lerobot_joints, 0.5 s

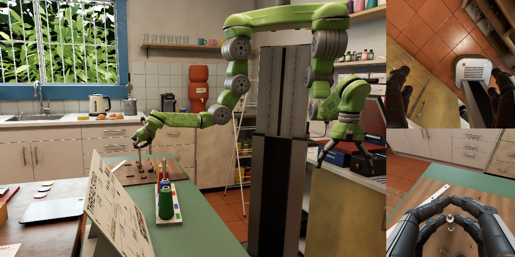R joints 46 -4 24 74 104 90 -44, 272 -655 150, -32 -72 -61, -92 40 0, 0, tips 18 -6 146, 18 7 146, -18 12 147, -18 -14 146. L joints 18 -39 64 90 64 -153 136, 358 287 207, 0 0 -100, 0 -100 0, 126, tips 18 74 147, 18 -74 147, -18 -74 147, -18 74 147. Torso joints 848. Base. Camera 1312 240 484, -86 -47 -18, -48 88 1
{"right_j1.pos": 45.5, "right_j2.pos": -4.1, "right_j3.pos": 23.8, "right_j4.pos": 74.3, "right_j5.pos": 104.3, "right_j6.pos": 90.0, "right_j7.pos": -43.7, "right_grip.pos": 0, "right_thumb_x.pos": 18.1, "right_thumb_y.pos": -6.1, "right_thumb_z.pos": 146.0, "right_index_x.pos": 18.4, "right_index_y.pos": 7.0, "right_index_z.pos": 145.8, "right_middle_x.pos": -18.4, "right_middle_y.pos": 11.9, "right_middle_z.pos": 146.9, "right_ring_x.pos": -18.4, "right_ring_y.pos": -14.5, "right_ring_z.pos": 146.3, "left_j1.pos": 18.0, "left_j2.pos": -38.6, "left_j3.pos": 63.5, "left_j4.pos": 89.7, "left_j5.pos": 63.9, "left_j6.pos": -152.6, "left_j7.pos": 135.9, "left_grip.pos": 100, "left_thumb_x.pos": 18.4, "left_thumb_y.pos": 74.0, "left_thumb_z.pos": 146.6, "left_index_x.pos": 18.4, "left_index_y.pos": -74.1, "left_index_z.pos": 146.5, "left_middle_x.pos": -18.4, "left_middle_y.pos": -74.1, "left_middle_z.pos": 146.5, "left_ring_x.pos": -18.4, "left_ring_y.pos": 74.1, "left_ring_z.pos": 146.5, "t1.pos": 847.5, "forward.pos": 0.0, "left.pos": 0.0, "turn_left.pos": 0.0}

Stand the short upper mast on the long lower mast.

{"right_j1.pos": 45.5, "right_j2.pos": -4.1, "right_j3.pos": 23.8, "right_j4.pos": 74.3, "right_j5.pos": 104.3, "right_j6.pos": 90.0, "right_j7.pos": -43.7, "right_grip.pos": 21, "right_thumb_x.pos": 18.1, "right_thumb_y.pos": -21.5, "right_thumb_z.pos": 147.0, "right_index_x.pos": 18.4, "right_index_y.pos": 21.4, "right_index_z.pos": 146.4, "right_middle_x.pos": -18.4, "right_middle_y.pos": 22.0, "right_middle_z.pos": 146.4, "right_ring_x.pos": -18.4, "right_ring_y.pos": -21.8, "right_ring_z.pos": 146.8, "left_j1.pos": 18.0, "left_j2.pos": -38.6, "left_j3.pos": 63.5, "left_j4.pos": 89.6, "left_j5.pos": 63.9, "left_j6.pos": -152.6, "left_j7.pos": 136.0, "left_grip.pos": 100, "left_thumb_x.pos": 18.4, "left_thumb_y.pos": 74.0, "left_thumb_z.pos": 146.6, "left_index_x.pos": 18.4, "left_index_y.pos": -74.1, "left_index_z.pos": 146.5, "left_middle_x.pos": -18.4, "left_middle_y.pos": -74.1, "left_middle_z.pos": 146.5, "left_ring_x.pos": -18.4, "left_ring_y.pos": 74.1, "left_ring_z.pos": 146.5, "t1.pos": 847.5, "forward.pos": 0.0, "left.pos": 0.1, "turn_left.pos": 0.0}
